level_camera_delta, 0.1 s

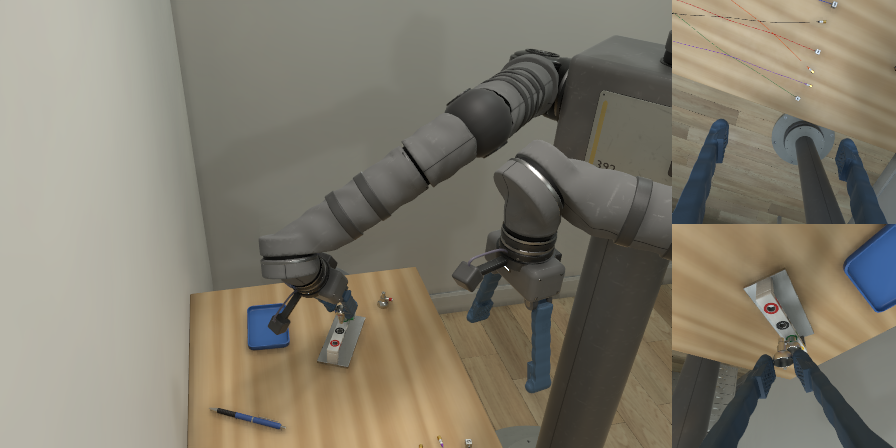R 2 743 862, 31 82 49, -86 1 52, 22. L 224 598 609, 0 100 0, -37 0 93, 124. Camera 1648, 0 55 84, 100 1 0

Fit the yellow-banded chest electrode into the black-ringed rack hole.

R497513502500496500491 L500500500
